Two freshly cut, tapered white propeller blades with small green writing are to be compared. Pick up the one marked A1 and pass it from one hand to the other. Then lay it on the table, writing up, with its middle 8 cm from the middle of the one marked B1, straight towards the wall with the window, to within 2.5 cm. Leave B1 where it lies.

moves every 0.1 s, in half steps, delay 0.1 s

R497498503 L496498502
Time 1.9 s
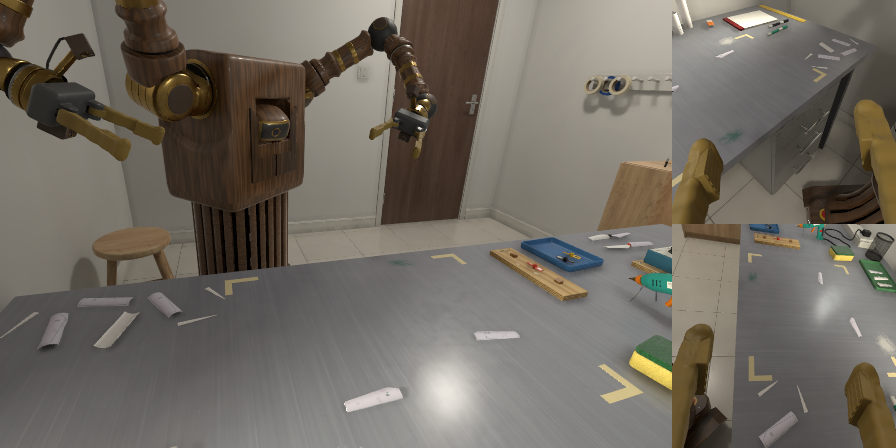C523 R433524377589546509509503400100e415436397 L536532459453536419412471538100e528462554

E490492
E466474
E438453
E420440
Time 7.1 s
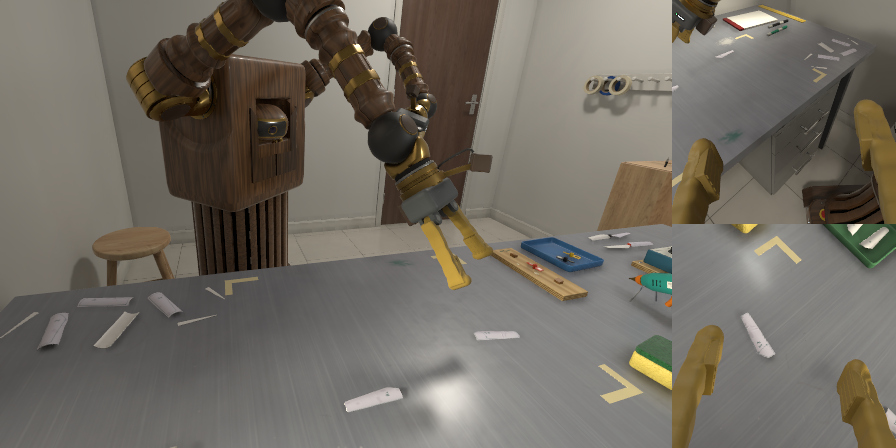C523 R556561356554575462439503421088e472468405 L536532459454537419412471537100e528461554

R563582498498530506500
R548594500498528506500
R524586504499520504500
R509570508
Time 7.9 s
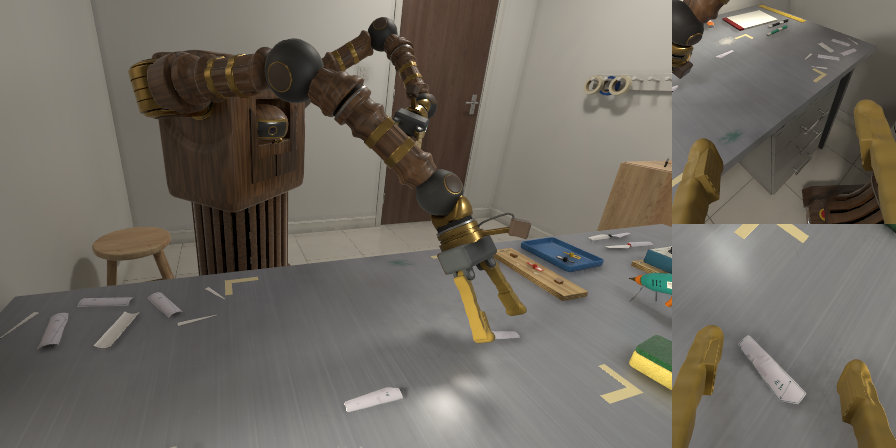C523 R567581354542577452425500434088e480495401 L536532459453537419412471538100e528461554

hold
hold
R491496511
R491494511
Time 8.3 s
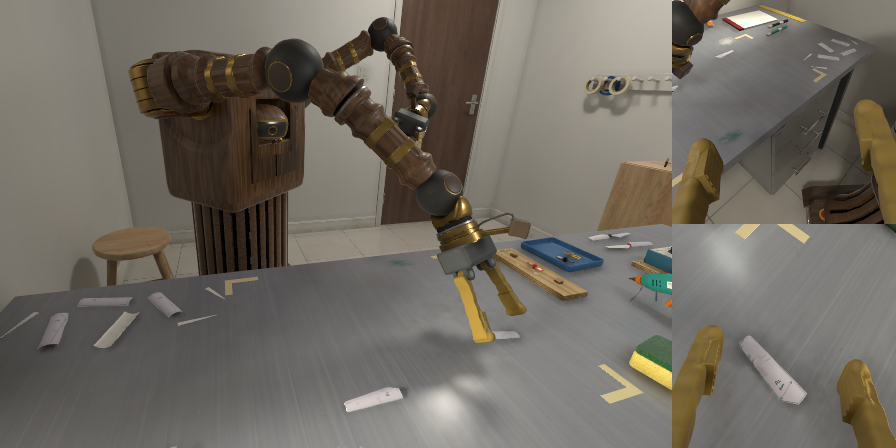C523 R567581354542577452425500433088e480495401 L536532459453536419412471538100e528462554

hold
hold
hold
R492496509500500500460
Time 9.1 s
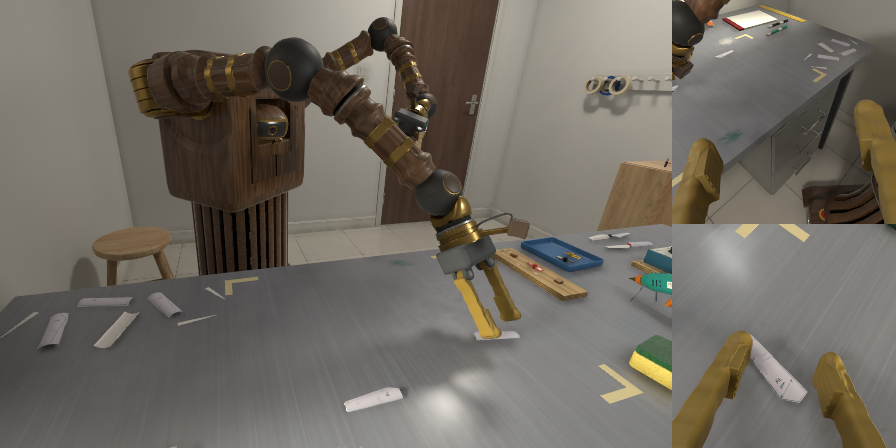C523 R567582354543577452425500434024e481495401 L536532459453536419412471538100e528462554

R492508509498498499477
R492508509
R492508509
R492504509
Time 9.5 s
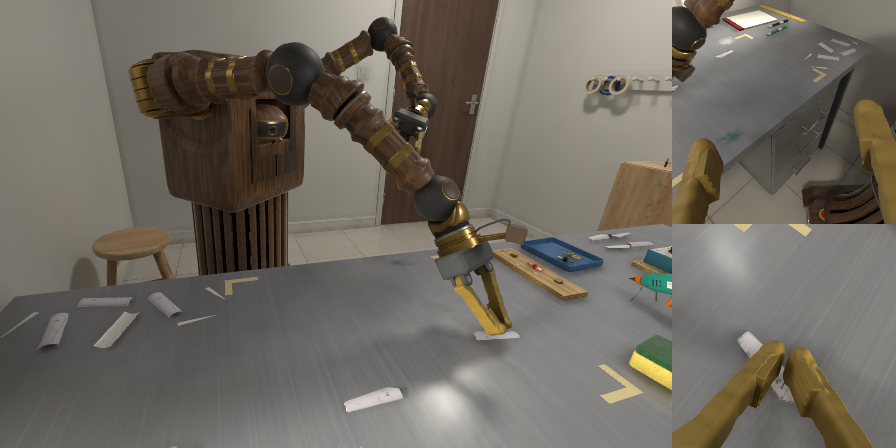C523 R567584354543577452426500433003e481497401 L536532459453536419412471538100e528462554

R492504509
R492502509
R492502509
R492502509
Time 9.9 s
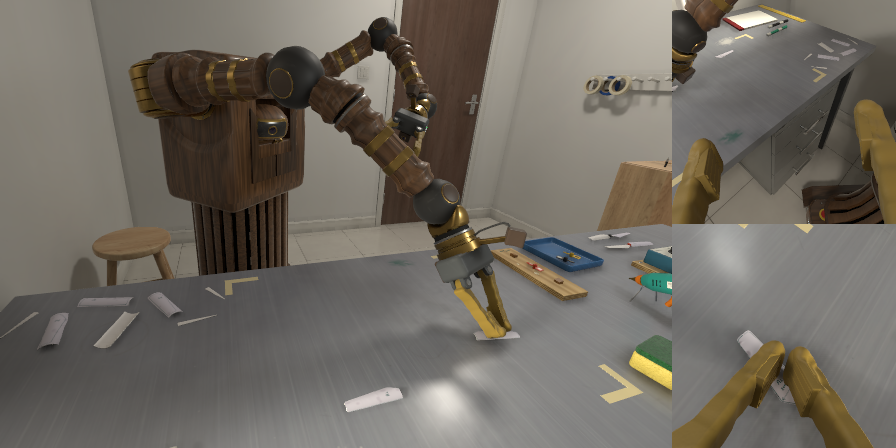C523 R567585354543577452426500433003e481498401 L536532459453536419412471538100e528461554

R490504508
R492496509
hold
hold
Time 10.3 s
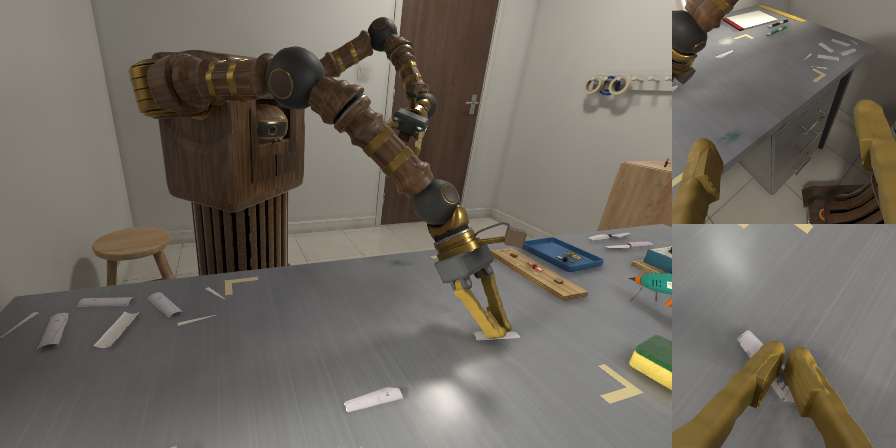C523 R567585354543577452426500433003e481498401 L536532459453536419412471538100e528462554

L496498502
hold
hold
R489502510
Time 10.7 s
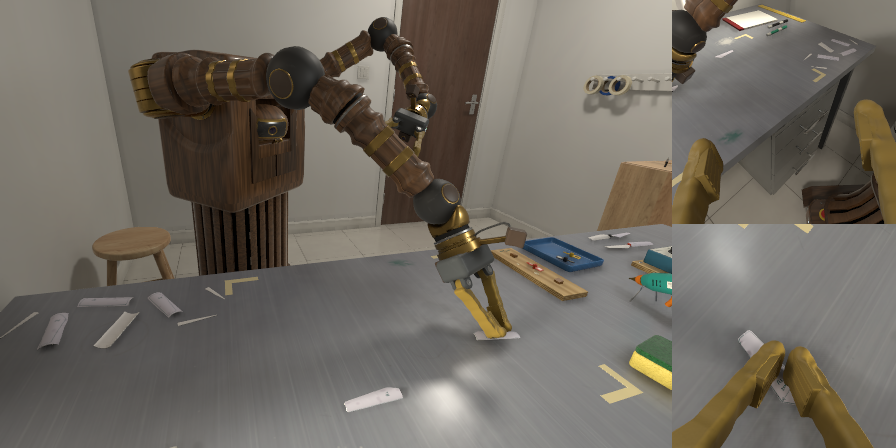C523 R567585354543577452426500433003e481498401 L536532459453536419412471538100e528461554

R489506510
hold
hold
hold
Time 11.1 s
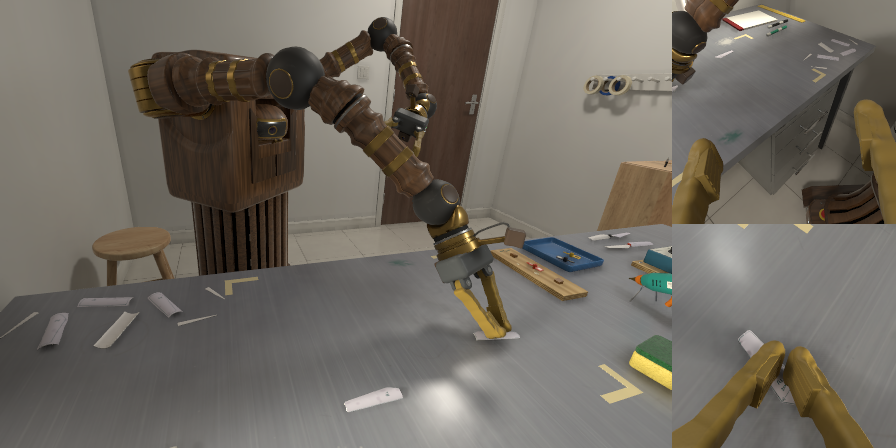C523 R567585354543576452425500433003e481498401 L535532459453536419412471538100e528461554

R488506514
R485506519501500503500
R479508529
R473508542
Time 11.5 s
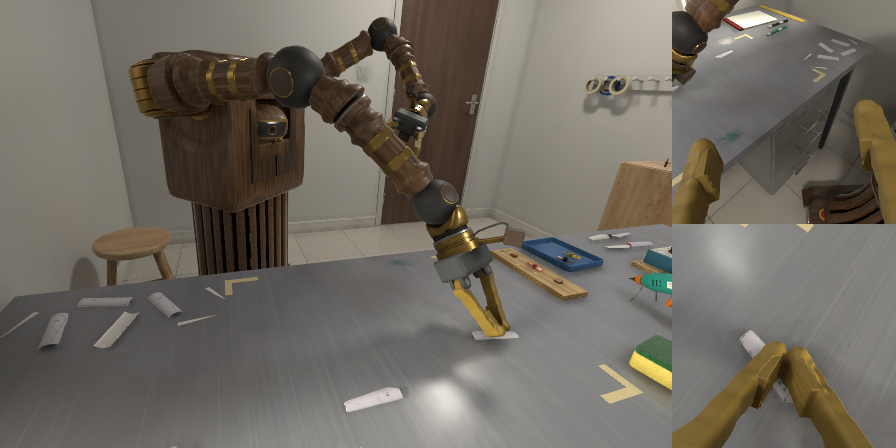C523 R567585355543577452425500434000e481497402 L535532459453536419412471538100e528461554

R465508554
R460508565
R454510573
R449510581
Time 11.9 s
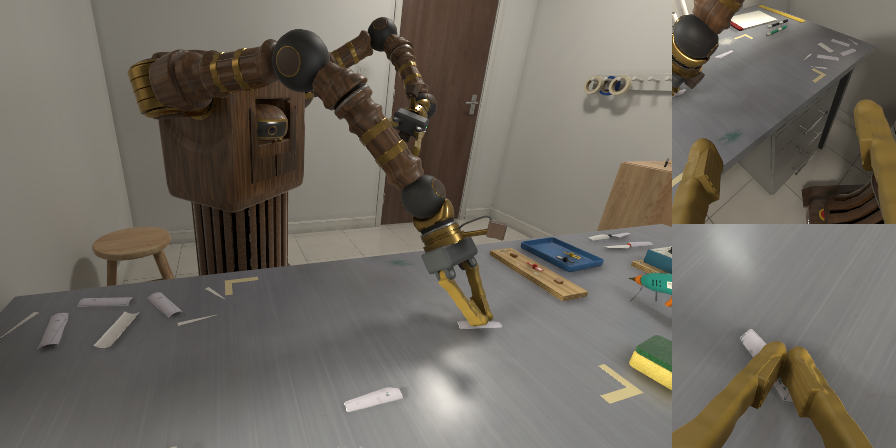C523 R562585363543577452425500434000e483489410 L535532459453536419412471538100e528462554

R444510585
R440508588e514488566
R439510586
R438510584500500500500e504492538
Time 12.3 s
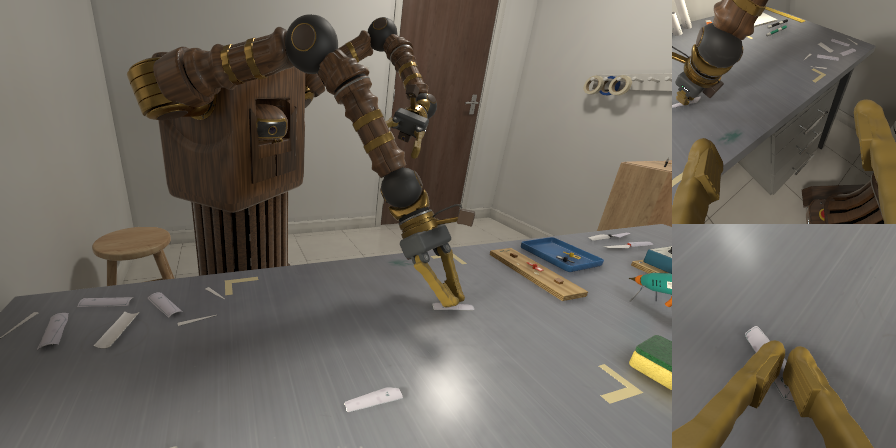C523 R553585378542576451425499433003e485482426 L535532459453536419412471538100e528462554

R438510584 L497498501
R439510582e498492506
R440510580e498494503
R442508581e500498500
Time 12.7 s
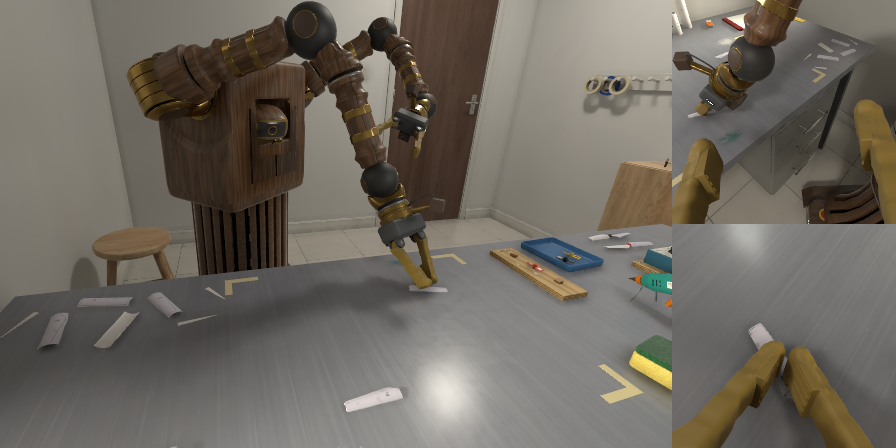C523 R546585390543576451426499433003e483476430 L535532459453536419412471538100e528461554

R445508581e500500500
R446508582e501504498
R450508577
R451508571e504510493
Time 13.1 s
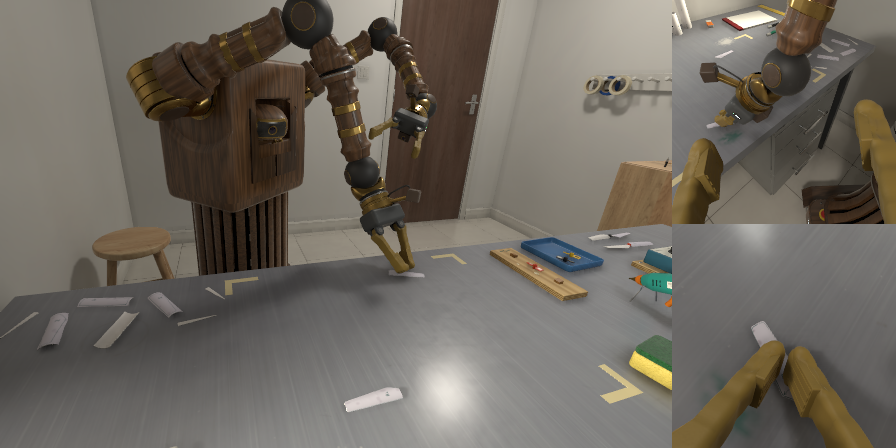C523 R538585403543576451425499433003e482472431 L535532459453536419412471538100e528462554

R460508557
R469506544
R479506529
R485506519
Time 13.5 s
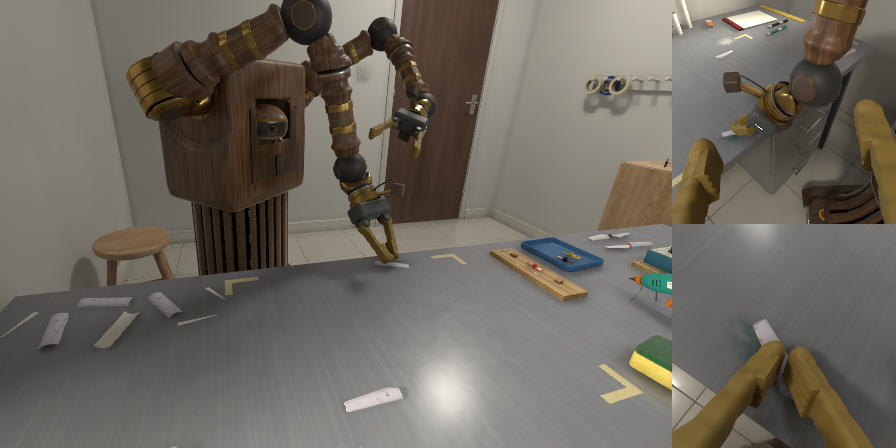C523 R533585411543576451425499433003e481471432 L535532459453536419412471538100e528461554

hold
hold
hold
R493490503503500499500e501510465
